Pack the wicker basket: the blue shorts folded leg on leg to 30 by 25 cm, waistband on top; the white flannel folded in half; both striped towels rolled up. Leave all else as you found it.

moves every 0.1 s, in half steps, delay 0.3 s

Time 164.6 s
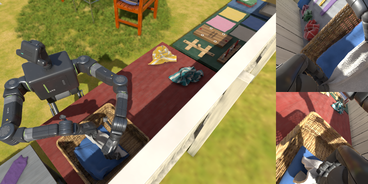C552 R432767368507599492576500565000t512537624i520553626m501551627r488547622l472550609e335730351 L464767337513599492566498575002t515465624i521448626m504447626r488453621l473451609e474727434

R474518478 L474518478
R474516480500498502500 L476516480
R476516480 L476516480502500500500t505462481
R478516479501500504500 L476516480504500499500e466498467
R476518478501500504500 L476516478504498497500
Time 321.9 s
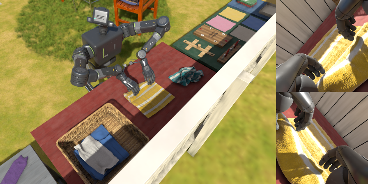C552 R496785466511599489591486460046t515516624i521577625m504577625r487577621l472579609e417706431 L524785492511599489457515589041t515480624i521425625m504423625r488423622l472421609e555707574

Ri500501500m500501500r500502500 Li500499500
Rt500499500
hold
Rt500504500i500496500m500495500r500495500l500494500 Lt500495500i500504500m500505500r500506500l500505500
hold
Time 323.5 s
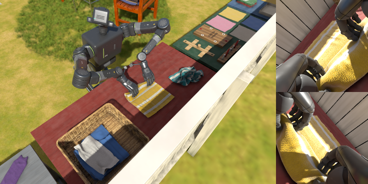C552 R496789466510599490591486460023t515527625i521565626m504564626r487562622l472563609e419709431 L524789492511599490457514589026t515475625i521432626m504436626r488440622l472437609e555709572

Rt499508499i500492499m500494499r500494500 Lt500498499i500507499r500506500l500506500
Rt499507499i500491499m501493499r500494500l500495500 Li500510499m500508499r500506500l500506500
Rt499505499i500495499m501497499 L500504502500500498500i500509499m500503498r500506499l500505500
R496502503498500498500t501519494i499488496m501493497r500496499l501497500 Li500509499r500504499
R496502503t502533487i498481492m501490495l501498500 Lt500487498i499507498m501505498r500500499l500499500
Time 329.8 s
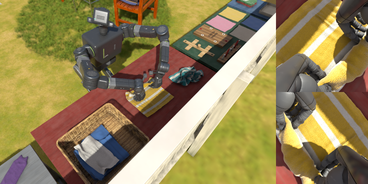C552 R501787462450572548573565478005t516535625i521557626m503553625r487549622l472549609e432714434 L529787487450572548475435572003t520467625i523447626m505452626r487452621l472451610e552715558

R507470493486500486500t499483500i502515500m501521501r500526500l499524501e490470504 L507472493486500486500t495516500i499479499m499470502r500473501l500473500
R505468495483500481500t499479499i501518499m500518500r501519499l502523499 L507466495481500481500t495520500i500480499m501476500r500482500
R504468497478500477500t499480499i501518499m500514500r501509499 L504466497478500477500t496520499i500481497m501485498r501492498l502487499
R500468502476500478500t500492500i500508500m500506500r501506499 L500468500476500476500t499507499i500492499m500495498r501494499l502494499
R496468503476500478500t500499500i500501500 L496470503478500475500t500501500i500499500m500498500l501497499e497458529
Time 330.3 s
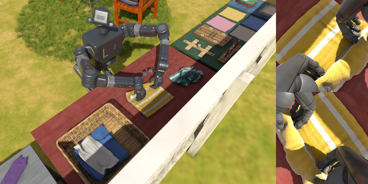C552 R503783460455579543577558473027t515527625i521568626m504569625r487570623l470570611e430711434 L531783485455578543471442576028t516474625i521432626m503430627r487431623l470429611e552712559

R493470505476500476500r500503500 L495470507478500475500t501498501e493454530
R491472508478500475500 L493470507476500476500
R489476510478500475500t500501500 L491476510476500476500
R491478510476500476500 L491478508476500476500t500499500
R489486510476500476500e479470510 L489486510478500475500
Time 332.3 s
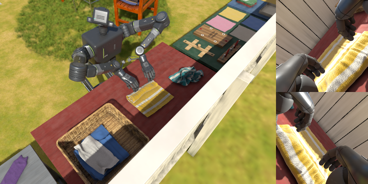C552 R495775467519597482589476461047t515516624i521578625m504578625r488578622l472580609e415697434 L524775492519596482458525587047t515484625i521422625m504422625r488422622l472420609e552698575

R512510488503500504500e504502499 L516510485505500503500
R517524481505500507500e508510497 L525524478507500507500
R519536481507500507500e513516496 L526536475508500509500
R514546486510500509500e515524493 L519544481508500509500
R507548493510500509500e517524495 L507550491508500509500
R500544500507500507500e513528492 L500544500507500507500
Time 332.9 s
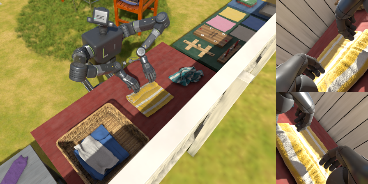C552 R498778464515598484590479461047t515516624i521578625m504578625r488578622l472580609e417699434 L527778489516598485458521588047t515484625i521422625m504422625r488422622l472420609e552700574

R500532502505500503500e508530488 L498532502
R498518502e503524493 L498516502502500502500
Re499512496
hold
Lm500501500
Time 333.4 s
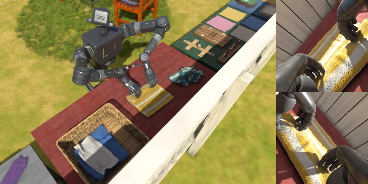C552 R499788463510599490591487460047t515516624i521578625m504578625r488578622l472580609e419704432 L529788487510599490457514589047t515484625i521422625m504422625r488422622l472420609e553704571

hold
Rt500505500i500495500m500495500r500495500l500495500 Lt500495500i500505500m500505500r500505500l500506500
hold
Rm500495500r500495500l500495500 Lt500495500i500505500m500505500r500505500l500506500
Rt500504500i500495500m500495500r500495500l500495500 L500500502498500498500t500495500i500505500m500505500r500506500l500505500
R498500500498500500500m500495500r500495500l500495500 Lt500495500i500505500m500505500r500506500l500505500
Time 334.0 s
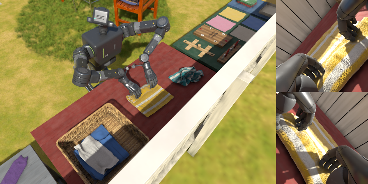C552 R499789463510599490591487460043t515518624i521576625m504576625r488576622l472577609e419706432 L529788487510599490457513589043t515482625i521424625m504424625r488425622l472423609e553705570

Rt500504500i500495500m500495500r500495500l500495500 Lt499495500i500505500m500505500r500506500l500505500
R498500502t500504500i500495500m500495500r500494500l500495500 Lt499494500i500506500m500506500r500506500l500505500
R498500502500500498500t500504500i500495500m500494500r500494500l500495500 Lt499494500i500506500m500506500r500506500l500505500
Rt500504500i500494500m500494500r500494500l500495500 Lt500493499i500507499m500506499r500506500l500505500
Rt500505500i500494500m500494500r500494500l500494500 L498502502t500492499i500508499m500507499r500506499l500505500
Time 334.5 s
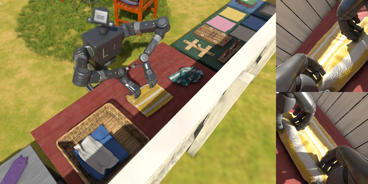C552 R499789463510599490591486460034t515522624i521571625m504570626r488569622l472570609e420706432 L529788487511599489457514589033t516477625i521429626m504429626r488432622l472431609e554705570

Rt499505500i500493500m500493499r500494500l500494500 L498502502500500498500t500492499m500507499r500506499l500505500
Rt499505500i500492499m500493499r500494499l501494500 Lt500498499i500507499r500506500l500505500
R498500502498500500500t499506500i500491499m500493499r500494499l501494500 Li500502499m500506499r500505500l500505500
Rt499506499i500491499m500493499r500494500l500494500 Lm500506499r500505500l501505500
R498502502t500507499i500492499m500493499r500495500l500495500 L498502502498500500500m500506500r500506500l501505500
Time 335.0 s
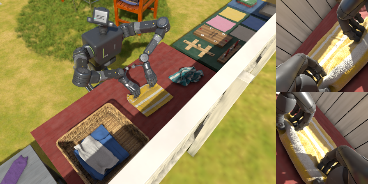C552 R499789463511599489591485460022t516527625i521565626m504563626r487559622l472561609e419706432 L529789487512599489457515589022t515472625i521435626m504437626r488442621l472440609e554705570

R496502501500500498500t500503499i499497499m500493499r500494500l500494500 Li500501500m500506500r500506500l500505500
Rm500493499r500493499l500495500 Lm500507499r500506499l500505500
R496502501m500492499 Lt501490498i500504499m500504498r500496499l500496500
Rt500509498i500494498m500496498r501499499l500501500 L498502502500500498500t502475493i499511497m500508496
Rt502523493i500486496m501493496 L498504502t504464486i499518494m501511494l500495500
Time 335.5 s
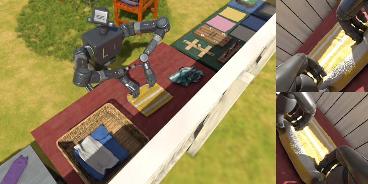C552 R500789463512599488591484460014t515529625i521560627m504557627r487553622l472553610e420706432 L529789487512599488457516589021t515474625i521435625m504440627r487449622l472447609e554706571

Rt503536485i499480492m501490493 Lt504464484i499519493m501512494l500499500
Rt504537482i499479491m501488493r500499500 Li499518493m501512494r500501500l500501500
Rl500499500 Lm501513494
Rt505534483m502487494 Lt504471486i500519493l500502500
Rr500498499 Lt504471486i500519493
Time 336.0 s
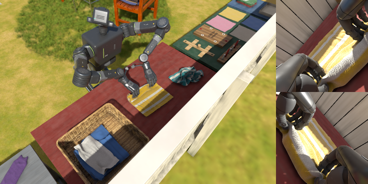C552 R499789463512599488590484461008t515534624i521557626m504555626r488551622l472551610e419707432 L529789487513598487457517589008t515463623i521438625m504442626r487446621l472443609e554706570

Rt506534483r500497499 Lm500514494r500501500
Ri503480492m500487494l501499500 Lt503470485
Ll500501500
Rt504535483i501479491 Li499519493m501515494r500501500
Rm501487494
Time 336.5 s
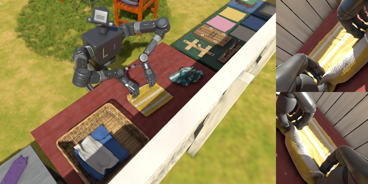C552 R499789463512599488590484461006t514535623i517556625m505555626r487551622l472551610e419707432 L529788487513598487457517589007t516462622i521439625m505442626r487447621l472445609e554706570

R500496500500500502500t502536483r501498500l500499500 L500498500503500504500t504469485i499520492r500502500
R502490498503500506500i498479491m502487494 L502492498505500505500l500501500
R505480493510500511500i498478491 L505482495512500510500e499488508
R509470490514500514500t503536482i498478490 L509472492514500514500t504468484i500520492m500515493
R512464488517502517500t503537482i497478490m501486493e492464512 L512466490519500519500r500501500
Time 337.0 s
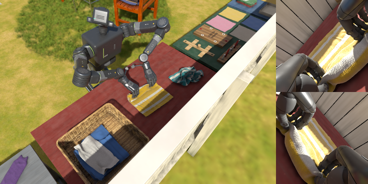C552 R499789463512599488591484461005t517535624i521556626m503554626r487549622l473549610e419706432 L529788487513598488457517589007t516463623i520439625m504443627r487448622l472446609e554706571

R512470490519500519500e495482507 L512470488520500521500m501515493
R514476487522500521500e499490504 L512474486520500521500i501520492r500501500l500501500
R514478486522500521500t502538481e503492504 L512478486520500521500m503515493
R514484487522500521500i495478490m503487494 L514484486522500521500t504466483
R514490487522500521500 L514492486522500521500r500501500
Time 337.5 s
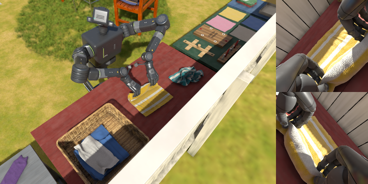C552 R501783461498600501591502459004t518534625i524555626m502552626r488548622l473549610e418699434 L531783486499600502456498590006t515463623i519441625m502444626r487449622l472447609e551699571

R516498487522500521500 L514498486522500521500
R516504485520500523500t503540481i496478490m504487494 L514504486520500523500
R516506485520500521500 L515506483520500523500
R515508483520500521500 L518508485522500521500
R515510483522500521500t503541480i497477490 L516510485522500521500l501501500
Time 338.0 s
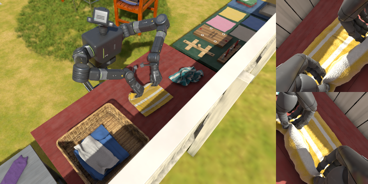C552 R504780458483597517589522461004t517534625i523554626m501551626r488547622l473549610e420700434 L534780483484597517458478588006t518464624i523442625m505444627r487450622l472448609e551699568

R515510483522500521500 L514510486522500521500
R516512485522500521500m504487493 L516512485520498521500
R516512485520500521500i497477489 L516512485520500521500
R516514485520500521500t503542479e551534514 L516514485520500521500
R514516487519500519500 L514516486519500519500
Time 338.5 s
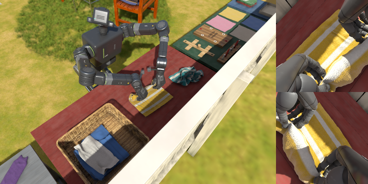C552 R508782455466588533583544467003t517533625i522553626m501550626r488547622l473549610e428708434 L537782479466588533464456582006t518465624i523443625m505445626r487451622l473449609e551708560

R512514488517500515500 L510514488517500515500
R509512492512500512500 L507512493512500512500
R503506495508500509500 L503506495508500509500
L502502500505500503500
hold
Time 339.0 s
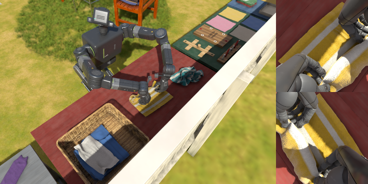C552 R511786452453575546575562476003t517533625i520553626m502549626r488547622l473549610e439716437 L541786476453576545473438574006t518465624i523443625m505445626r487451622l473449609e548718549

R498498502
hold
R500496500t503541481i499478490m503489494l500501500 Lt502464483i497516493m499513494l499499500
R502492498498500498500t501526489i500490495m502498497r499508501l497508501 L502492500498500498500t500477491i497507497m499503497r499492501l498492501
R504486497495500495500t498500498i501512500m500514500r499522501l497521501 L504486497495500497500t498501498i498490500m500489499r499480502l498480502
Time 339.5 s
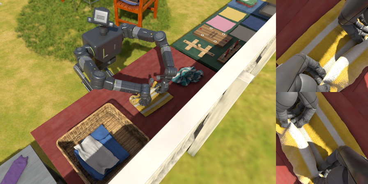C552 R512786451450572548572565478003t517533625i520553626m502549626r488547622l473549610e441718438 L541786475450572548475435572006t518465624i523443625m505446626r487451622l473449609e547720546

R505476495490500489500t497484499i500521500m498523500r499524500l500527500 L507476495490500489500t499517500i500481501m501483500r500477501l500474500e501476508
R507470493485500484500t497480499i499519499m500520499r500521499l501519499 L507470493485500484500t498521500i500482500m501479499r501479499e503466516
R505466493481500481500t498481500i500516499m501515499l501509499 L505466495480500479500t499519500i500487500r501489498l502490498
R504468497478500477500t500493500i500506499m500508499r501507499l502505499 L504468497478500477500t500507500i500496500m500493500l501496499
R498468502476500476500t500499500m500504500 L500468502476500478500
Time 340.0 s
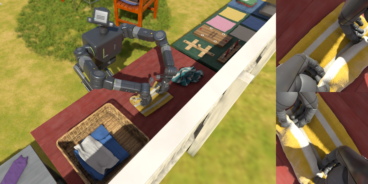C552 R513785450452575546574563476018t516531624i521565626m504563626r487566623l470568611e440717437 L542785474452575546473438573020t516469623i521433625m504435625r486433623l471430611e547718547

R497466505476500476500i500499500e463456496 L496466503476500478500t500498500r500499500
R493466505476500476500l500501500e463454498 L493466507476500476500t500499500i500501500m500501500
R491468508476500476500t500501500 L491468510476500476500
R489474510478500475500 L491474510476500476500
R491476510478500475500 L491478508476500478500e495458531
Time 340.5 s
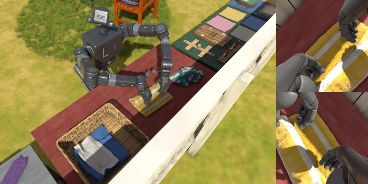C552 R514778449467589532584543467048t515515624i521578625m504578625r488578621l473580609e432707436 L544778473467589532464457583048t515485624i521422625m504422625r487422621l472420609e549708556

R491484510476500478500 L491484510478500475500e492460526
R489492510476500478500 L490492512478500475500
R488496512476500478500 L488496512476500476500e502488524
R488498512478500475500 L488498512476500478500e508502525
R486500513478500475500e484488501 L486500514476500478500e508508523
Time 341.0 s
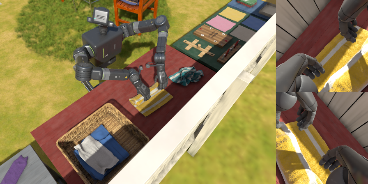C552 R513772450486598513590518461047t515516624i521578625m504578625r488579621l472580609e423698436 L542773474486598513457482589047t515485624i521422625m504422625r487422621l472420609e549698565

R486502514476500476500 L486502514478500477500e509510517
R486502514478500477500 L484502515478500477500e511514516
R486504514478500479500 L486504514478500479500e510520509
R489504510483500483500 L488504512483500483500
R493502509488500488500 L493500507488500488500
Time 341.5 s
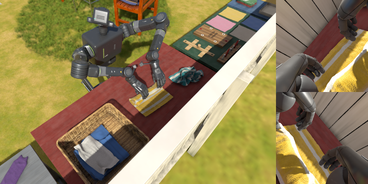C552 R511773452506600494591492460047t515516624i521578625m504578625r488579621l472580609e418694436 L540773476506600494457508590047t515485624i521422625m504422625r487422621l472420609e550696571

hold
L498500502
hold
hold
R498500502
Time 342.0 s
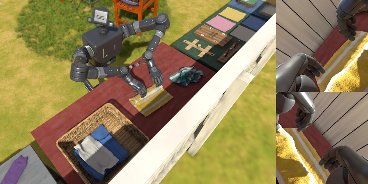C552 R509774453518597482589476462047t515516624i521578625m504578625r488579621l472580609e417698434 L539773478518597482458524588047t515485624i521422625m504422625r487422621l472420609e552700573

R496506503 L498506500
R495516505503500504500 L500516500503500504500
R495532505507500507500 L502532498507500507500
R497544505510500509500e516514497 L504542497510500509500
R498552502510500509500 L502552500510500509500
R500548500507500507500 L500550500507500507500
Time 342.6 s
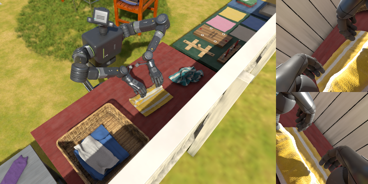C552 R509775454518597483589477462047t515516624i521578625m504578625r488579621l472580609e417699434 L538775478518597483458523588047t515485624i521422625m504422625r487422621l472420609e552701572

R498540500505500507500 L498542502505500505500
R498528500505500503500e507528495 L500528500503500504500e500510486
R498514502502500502500e499522492 L500514500e498504490
Le499500496
Lt500500501
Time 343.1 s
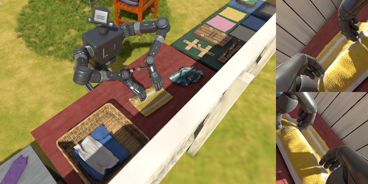C552 R508786454511599489591486460047t515516624i521578625m504578625r488579621l472580609e421704433 L539786477511599489457514589047t515485624i521422625m504422625r487422621l472420609e553706569

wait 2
L498500502
Rt500504500i500495500m500496500r500496500l500496500 Lt500496500i500504500m500505500r500504500l500505500
Rm500495500r500495500 Lt500495500i500505500r500505500l500506500
Rt500504500i500495500l500496500 Lt500495500i500505500m500505500r500505500
R500500500t499504500i500495500m500495500r500496500l500496500 Lt500495500i500505500m500505500r500505500l500505500
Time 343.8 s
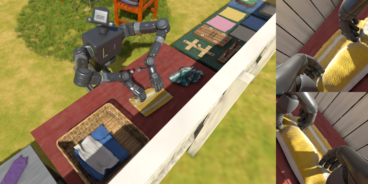C552 R508788454510599490591487460047t515516624i521578625m504578625r488579621l472580609e421706432 L539788477510599490457514589046t515484625i521422625m504422625r487422621l472420609e553706568

Ri500495500m500495500r500496500l500495500 Lt500495500i500505500m500505500r500505500l500505500
Rt499504500i500495500r500496500l500495500 Lt500494500i500505500m500505500r500505500l500505500
R498500500498500498500t500504500i500495500m500495500r500496500l500495500 L500502502t501493500i500506500m500506500r500505500l500505500
Rt500505500i500494500m500495500r500496500l500495500 L500502502498500498500t501492500i500506500m500506500r500505500l500505500
Rt500505500i500494500m500495500r500496500l500495500 Lt500492499i500506499m500506499r500505500l500505500
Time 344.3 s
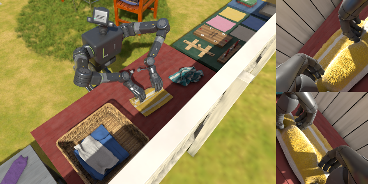C552 R508788454510599490591487460035t515521624i521571626m504571625r488572621l472573609e421707432 L539788477510599490457514589036t514480625i521428626m504430626r487429621l472429609e553706568

Rt500506500i500493500m500495500r500496500l500495500 Lt500496499i500507499m500506499r500505500l500505500
Rt500506500i500492500m500494500r500496500l500494500 Li500507500m500506500r500505500l500505500
Rt499507499i500491499m500494499r500496500l500494500 Lm500505500r500505500l500505500
R498500502498500498500t499508499i500490498m500493499r500496500l500494500 L498502502500500498500i500507499m500506499r500505500l500505500
Rt499503499i500495498m500493499r500496500l501494500 L499502504i500509499m500507499r500505500l501505500
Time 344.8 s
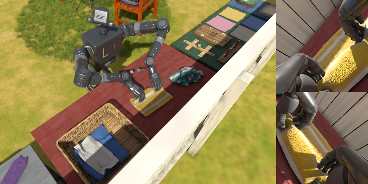C552 R508788454511599489591486460027t516524625i521566626m504565626r488566621l472565609e421707432 L539788477511599489457515589026t515477625i521434626m504437625r487437622l472436609e553707568

Rm500493499r500496500l501494500 Li500509499m500507499r500506500l501505500
Rm500493499r500495500l500494500 Li500503499m500507499r500506500l500505500
Ri500498500m500493499r500495500l500494500 Lm500507499r500506500l500505500
Rm500495499r500495500l500495500 L499504504500498498500m500508499r500507499l500505500
R498502502500500498500t501515497i499492498m501494497r500495500l500502500 Lt501489498i499506498m500504498r501503499l500501500
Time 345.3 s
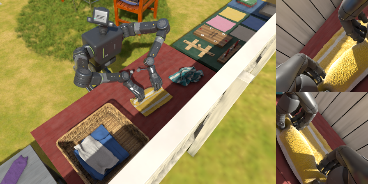C552 R508788454512599488590484460020t515525625i521561626m504559627r488559621l473555610e421707432 L539788477512599488457516589022t515479625i522440627m504443626r487445622l473445609e553707568

Rt502529491i499484494m501490495r500496500l500503499 Lt502474494i499514496m501507496
Rt504540483i499478491m501487493r500496500 L501504504498500500500t504462487i499521493m501510494r501501500l500499500
Lt505459483i499522491m501512493
Rm501486493l500499500 Lt504461483i498521490m501513493r500503499l500502500
Rt503535484i495480491r500496499 L500502502i499522491
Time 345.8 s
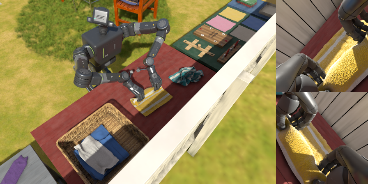C552 R509788454513598488590483460013t516531624i521559626m504557627r488553622l472552609e421708432 L539788477513598488457516589015t515474625i521442626m504446626r488450622l472449609e554708568

Rm501485493l501498500 Lm501514494r500503499
Ri497479491r500496499 Lt504463484i502522491
Rt504535484i503479492r501496499 Lt504462483i501523490m502515493
Rl500499500 Li501524490m503515493
Ri504479491m501485493r501496498 Lt504462483
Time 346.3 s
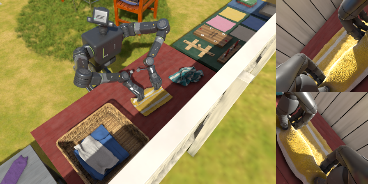C552 R509788454513598488590483460009t515533624i516558625m504557626r487552623l472552609e421708432 L539788477513598487457517589009t515469624i518445626m503446626r487450622l472451609e554708568

Rt504536483i504478491m501484493r500495498l500498500
R498498498500500502500 L498502502502500502500t504461482i499524489m502516492
R499492496503500506500 L500494502507500505500t504460482
R501482496508502509500t504537483i503477491m504485493 L502484500510500509500i499525489
R503472493514502514500e495478505 L504474497514500514500e496480503
